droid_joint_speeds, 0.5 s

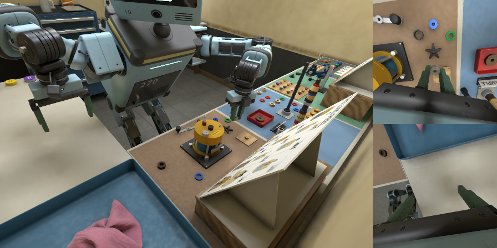R joints 68 128 -22 131 124 -82 20, 295 -439 211, 0 0 -100, 0 -100 0, 110. L joints 131 35 -93 107 -84 89 52, 493 135 91, 0 0 -100, 34 94 0, 23. Torso joints 291. Base. Camera 862 -513 577, -57 55 -61, 66 75 6

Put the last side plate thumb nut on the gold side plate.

[0.00, 0.00, 0.00, 0.00, 0.00, 0.00, 0.00, 0.00, 0.16, -0.39, 0.02, -0.31, 0.18, 0.04, 2.12, 0.88, 0.000, 0.000, 0.000, 0.000]
